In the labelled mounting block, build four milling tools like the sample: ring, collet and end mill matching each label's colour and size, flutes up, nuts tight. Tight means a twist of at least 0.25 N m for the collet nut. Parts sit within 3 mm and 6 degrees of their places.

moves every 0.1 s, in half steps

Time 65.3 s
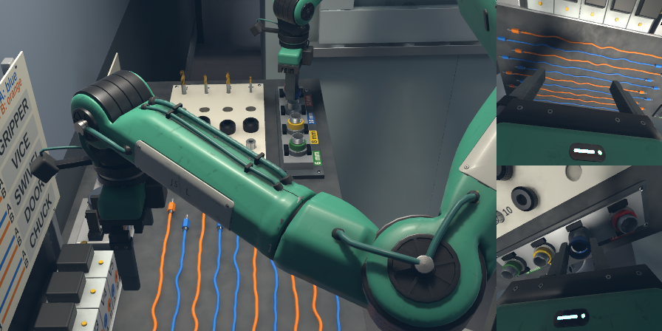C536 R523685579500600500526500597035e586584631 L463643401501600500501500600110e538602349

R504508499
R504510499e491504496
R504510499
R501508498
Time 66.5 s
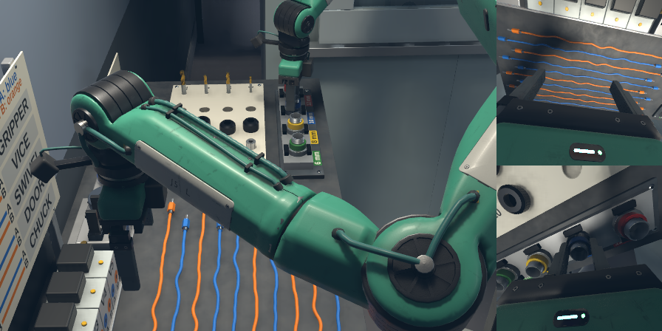C536 R523692579500600500526500597035e584588629 L463643401501600500501500600110e538602349

R502506499
hold
hold
R502498499
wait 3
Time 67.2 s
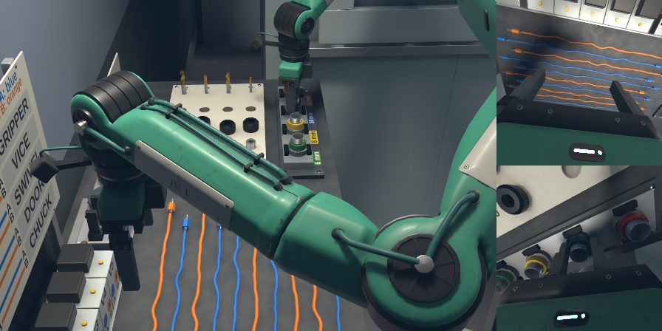C536 R523693579500600500526500597035e584588629 L463643401501600500501500600110e538602349

R502498499500500500513
hold
hold
hold
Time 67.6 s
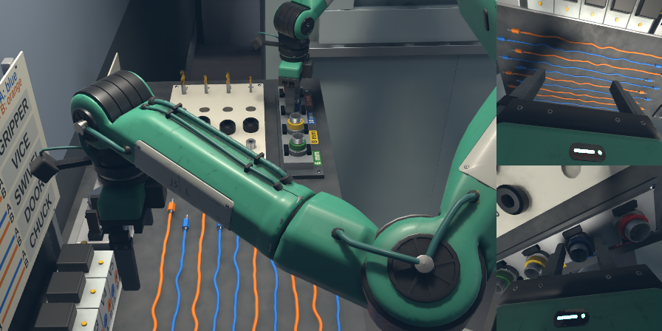C536 R523693579500600500526500597048e584588629 L463643401501600500501500600110e538602349

R501490498
R501468498
R498444492
R488428479
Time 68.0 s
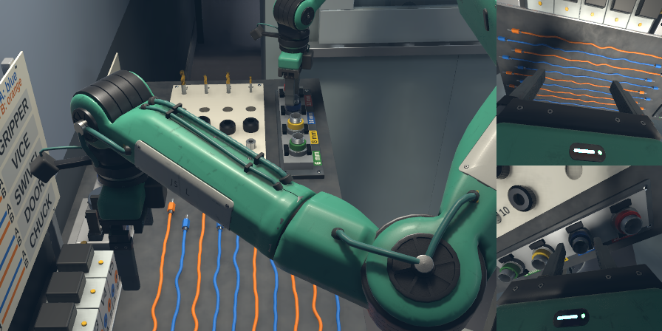C536 R523685578500600500526500597048e585585630 L463643401501600500501500600110e538602349

R471438456
R454480436
R442516421500500500490
R436532417
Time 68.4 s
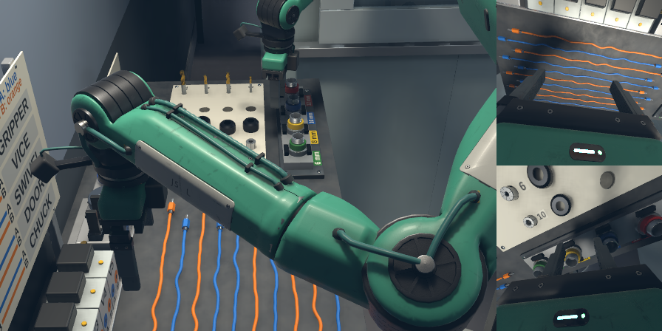C536 R512682565500600500526500597039e577593626 L463643401501600500501500600110e538602349

R439536418
R441536419
R450534427e438554439
R463530446
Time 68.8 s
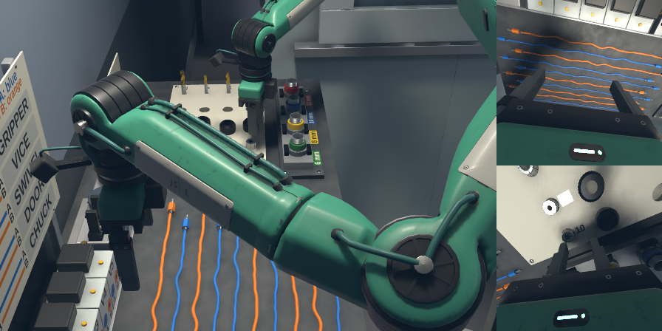C536 R500690549501600500526500597038e564608613 L463643401501600500501500600110e538602349

R478524467
R492514486
hold
hold
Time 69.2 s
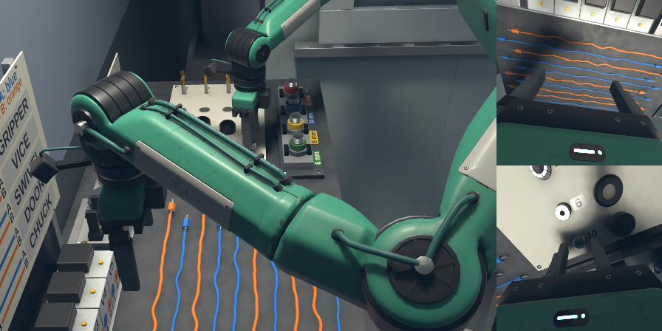C536 R498693546500600500526500597038e561611609 L463643401501600500501500600110e538602349

hold
R502512499
R502524499
R502524499
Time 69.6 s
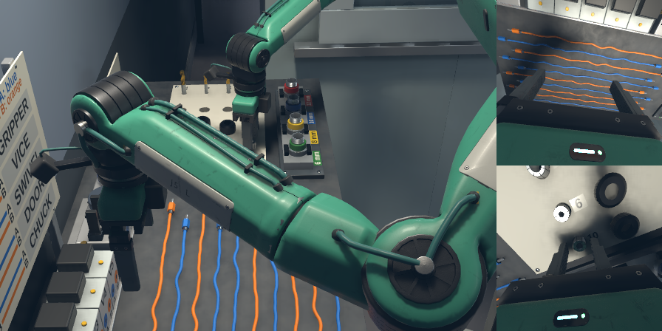C536 R498696546500600500526500597038e561612608 L463643401501600500501500600110e538602349

R502516501
R502506499
R502500499
hold
R502498501500500500472
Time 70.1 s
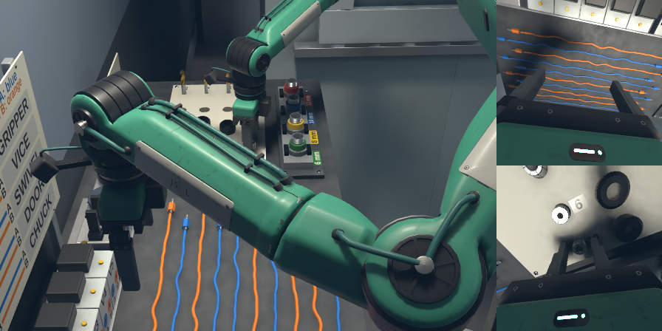C536 R498698546500600500526500597038e561613607 L463643401501600500501500600110e538602349

hold
R502498499
hold
R500488500
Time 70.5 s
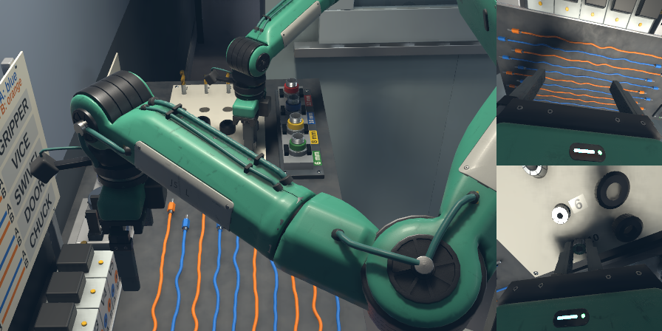C536 R498698546500600500526500597021e561613607 L463643401501600500501500600110e538602349

R502468499
R510448512
R527440534
R543448556
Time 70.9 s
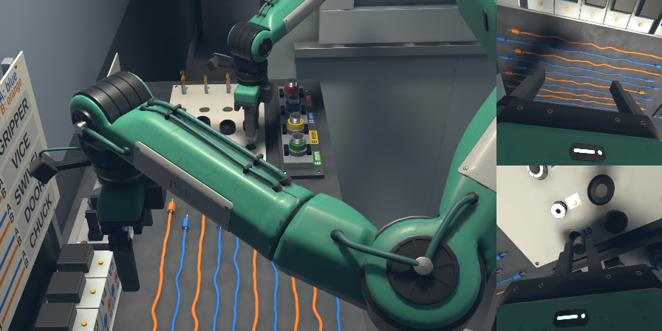C536 R500689549500600500526500597021e564608612 L462643401501600500501500600110e538602349

R556462569
R560470576
R560474576
R555474576
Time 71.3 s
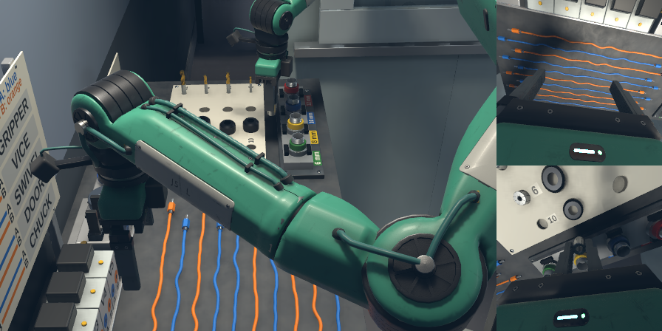C536 R512682564500600500526500597021e576595624 L463643401501600500501500600110e538602349

R554478572
R550484563
R537492548
R523496529
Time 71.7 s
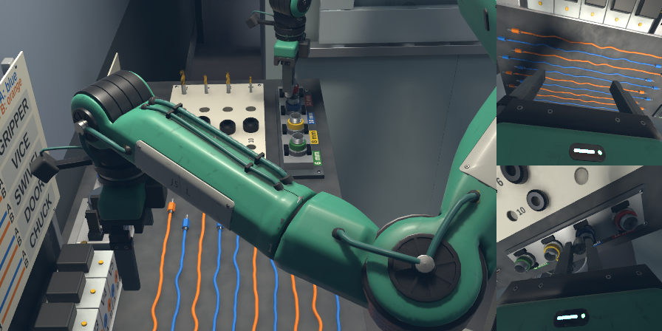C536 R521679578500600500526500597021e585583631 L463643401501600500501500600110e538602349

R512498511
hold
hold
hold
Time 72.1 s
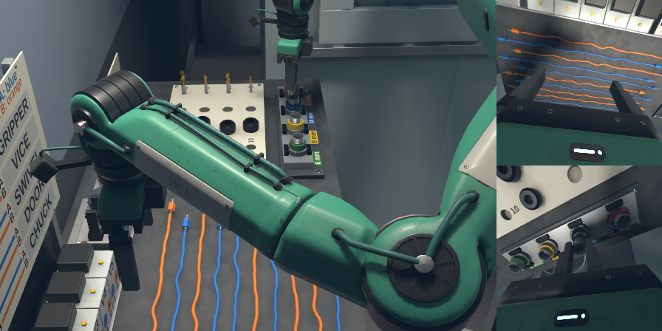C536 R522679579500600500526500597021e586581632 L462643401501600500501500600110e538602349

R504500499
R506504498
R508506498
R508506498
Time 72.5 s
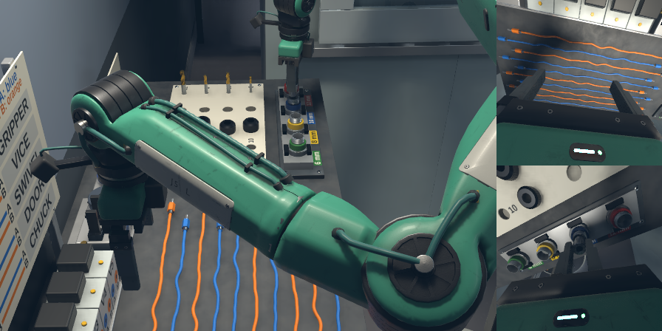C536 R523680579500600500526500597021e586581632 L463643401501600500501500600110e538602349

R506508498
R504508499
R502508499
R502508499
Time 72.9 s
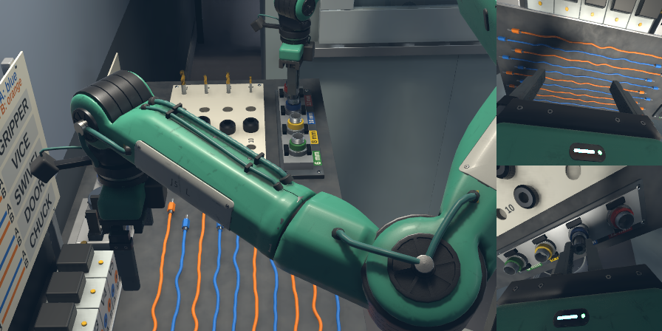C536 R523682579500600500526500597021e586582632 L463643401501600500501500600110e538602349

R504510499
R503508497
R501508498
R502508499
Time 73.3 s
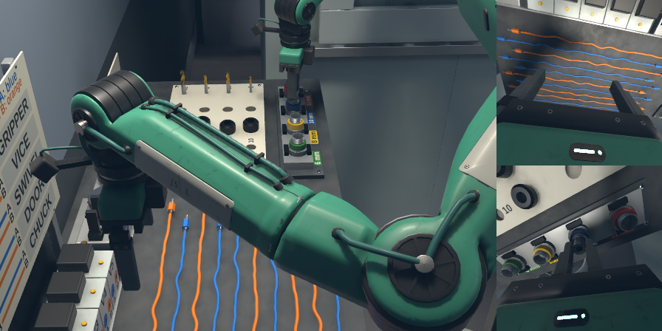C536 R523684579500600500526500597021e586584631 L463643401501600500501500600110e538602349

R502510501
R502508499
R502506499
hold
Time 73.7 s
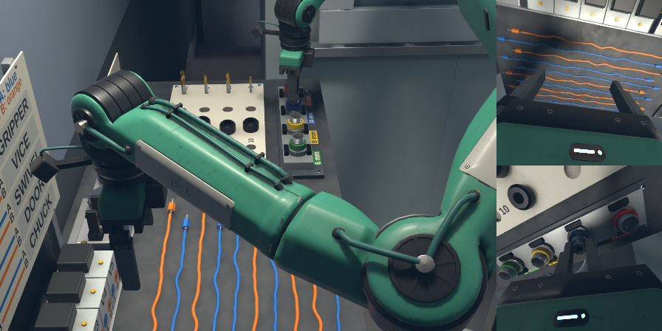C536 R524686579500600500526500597021e586585631 L463643401501600500501500600110e538602349

hold
hold
R502498499
hold
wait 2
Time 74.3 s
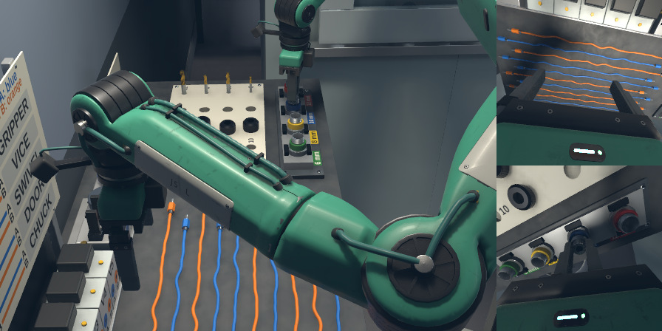C536 R524686579500600500526500597021e586585631 L463643401501600500501500600110e538602349

R502498499500500500513
hold
hold
hold
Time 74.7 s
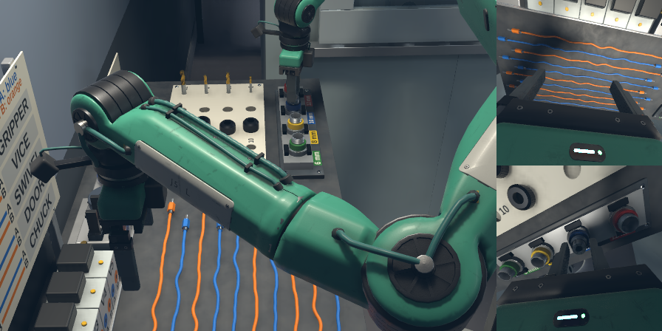C536 R524686579501600500526500597034e586585631 L463643401501600500501500600110e538602349

R501498498501500502504
R498480494
R492458488
R466462470
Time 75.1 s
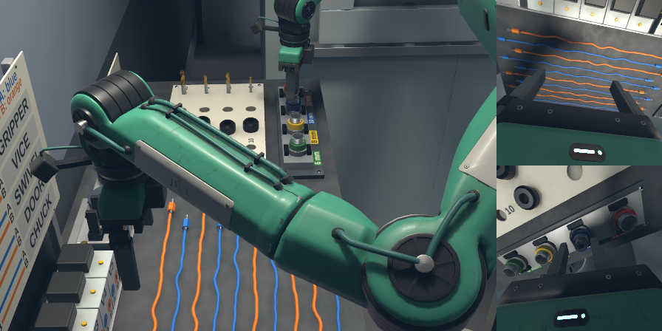C536 R523682578500600500526500597038e586583631 L463643401501600500501500600110e538602349

R439482447
R420506432
R415520429
R417528428
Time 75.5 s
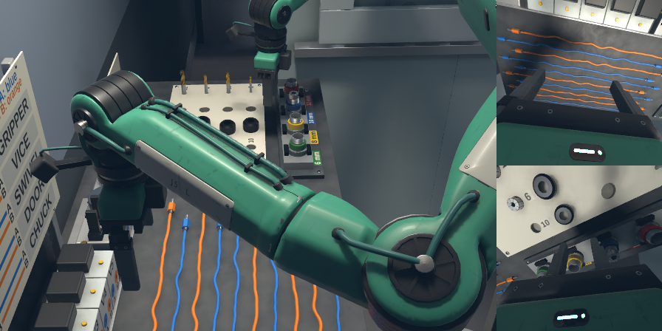C536 R507682566500600500526500597038e574597623 L462643401501600500501500600110e538602349

R419528428
R421528429
R422528433e425546428
R436528446
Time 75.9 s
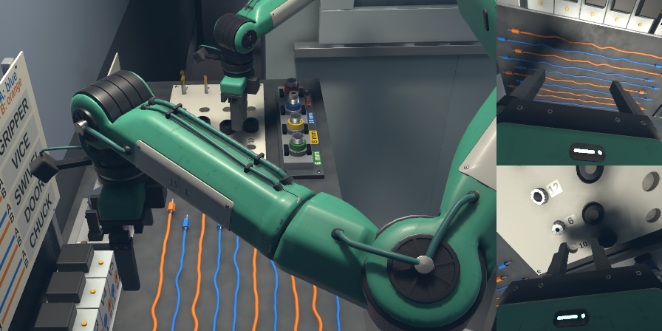C536 R490689551500600500526500597038e559610608 L463643401501600500501500600110e538602349

R455526461
R477518480
hold
hold
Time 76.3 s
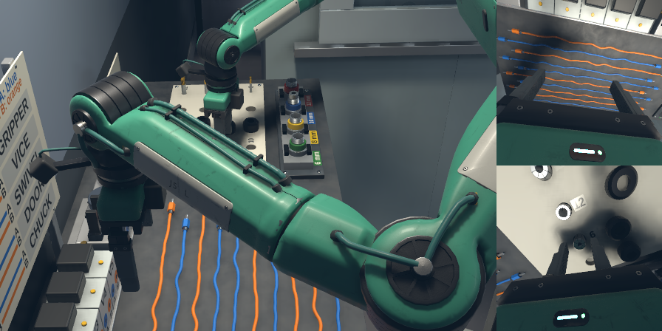C536 R483693546500600500526500597038e554613602 L462643401501600500501500600110e538602349

hold
R504514499
R504528499
R504526499
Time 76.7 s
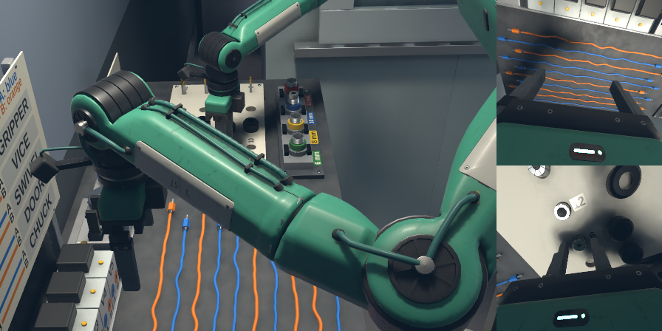C536 R484696546500600500526500597038e554615601 L463643401501600500501500600110e538602349

R502514499
hold
R502500501
R501498502500500500472
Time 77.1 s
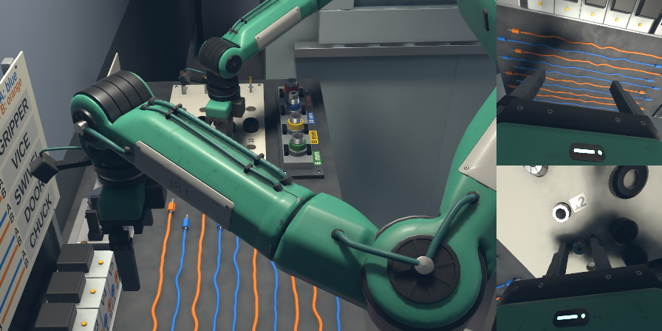C536 R484698545500600500526500597038e554615600 L463643401501600500501500600110e538602349

hold
hold
hold
R502494499
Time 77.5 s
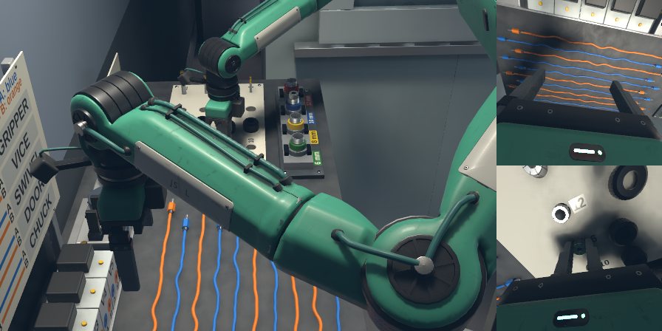C536 R483698546500600500526500597021e554615600 L463643401501600500501500600110e538602349

R504470499
R512446499
R545436491
R580442481
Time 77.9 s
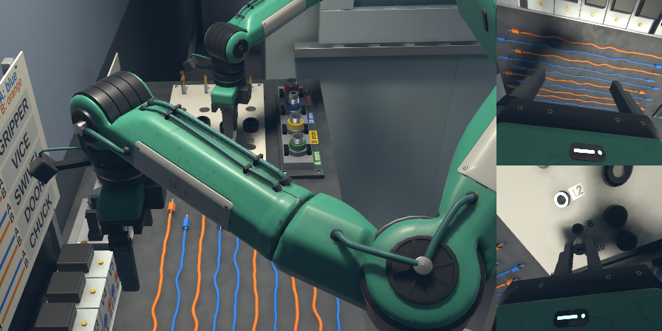C536 R489688544500600500526500597021e556612604 L462643401501600500501500600110e538602349

R602454477
R609466474e539486532
R611470474e538486529
R603472476e536490523
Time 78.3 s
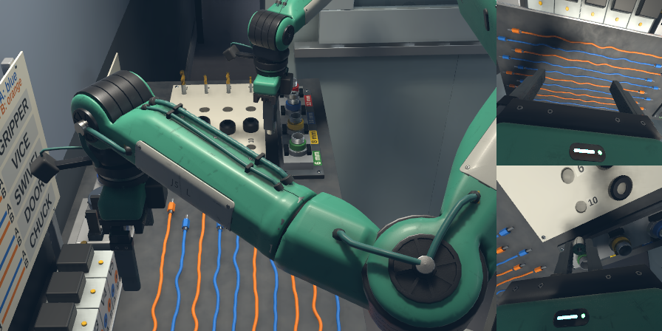C536 R511680539499600500526500597021e565609612 L463643401501600500501500600110e538601349

R586484481e530496516
R564494485
R535498492
hold
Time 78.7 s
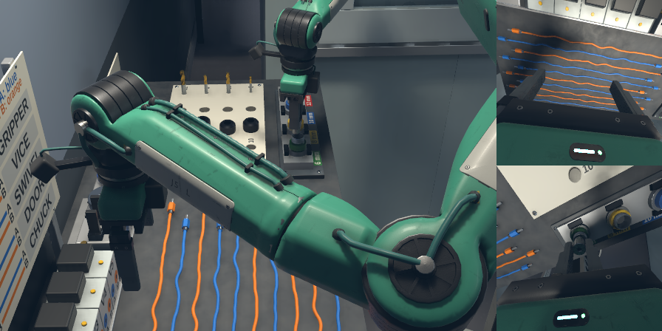C536 R522679537500600500526500597021e570609615 L463643401501600500501500600110e538602349

hold
hold
hold
R506502498
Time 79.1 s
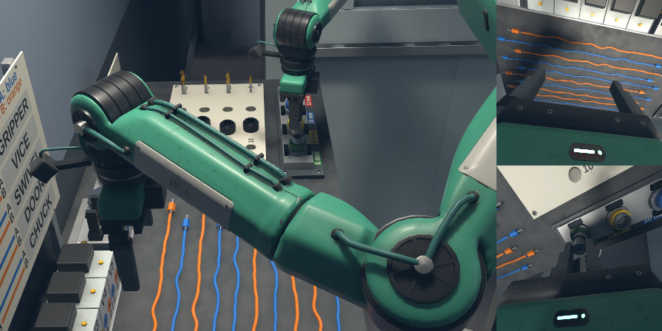C536 R522679537500600500526500597021e570609615 L463643401501600500501500600110e538602349

R508504500
R508508500
R506508500
R506508498
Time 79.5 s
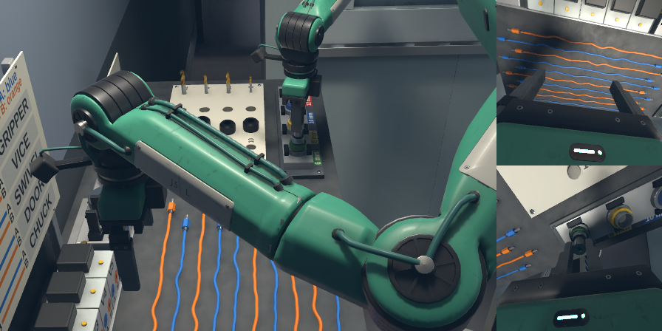C536 R523681536500600500526500597021e571609615 L463643401501600500501500600110e538602349

R504508499
R502510499
R502510501
R502508501
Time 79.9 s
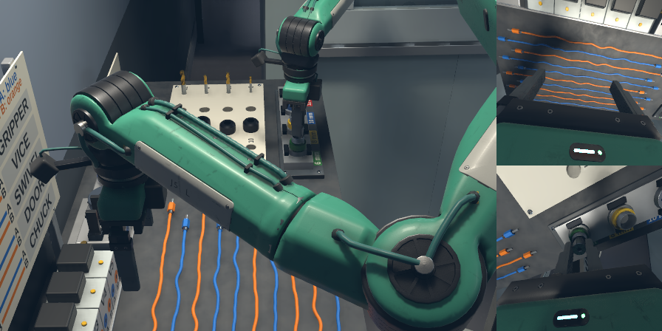C536 R524683536500600500526500597021e571610614 L463643401501600500501500600110e538602349

R502508499
R502510499
R502510499
R502508499
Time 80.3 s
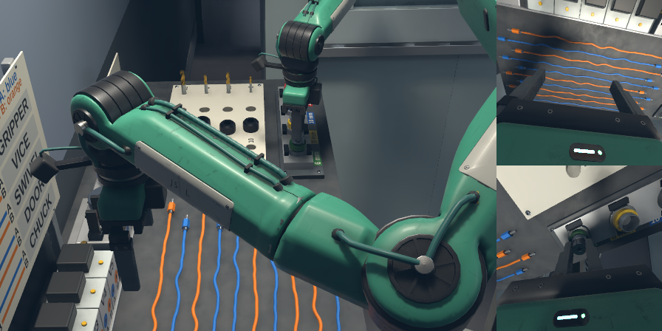C536 R524685536500600500526500597021e572611614 L463643401501600500501500600110e538602349

R502508499
hold
hold
hold
R502498499
